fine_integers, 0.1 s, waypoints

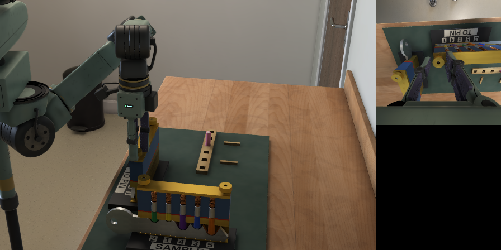R 514 -154 165, 0 0 -100, 20 98 0, 33. Base. Camera 616 -1220 744, 1 90 -44, 100 0 2
51436,-15432,16465,3125,31242,46,3318,0,0,0

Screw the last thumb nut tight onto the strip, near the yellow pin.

51416,-15448,16483,-4675,31059,55,3322,44,-32,2
